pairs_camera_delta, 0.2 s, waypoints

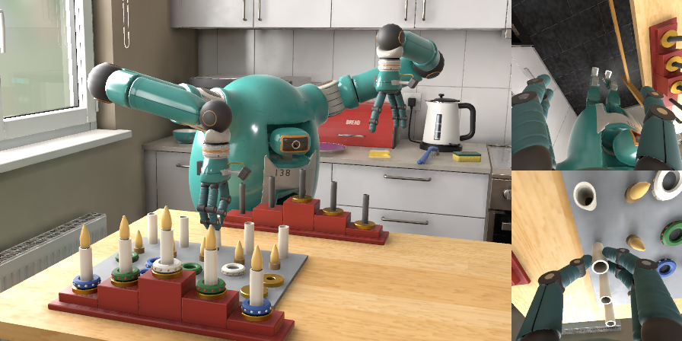R -88 113 1401, -1 98 20, -41 18 -89, 13, tips 0 -14 146, 12 16 147, -12 17 147. L 359 -125 1714, 0 98 19, -66 14 -74, 126, tips 0 75 145, 12 -74 147, -12 -74 147. Base. Camera 467, 1 -98 -20

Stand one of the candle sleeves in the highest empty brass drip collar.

R: position x=+3 y=-34 z=-4 rotation rx=+0.0 ry=-0.1 rz=+0.4 grip=-13 thumb thumb_x=+0 thumb_y=+5 thumb_z=-2 index index_x=+0 index_y=-4 index_z=-2 middle middle_x=+0 middle_y=-4 middle_z=-1 | L: position x=+0 y=+0 z=+0 | base forward=+0 left=+0 turn_left=+0.0
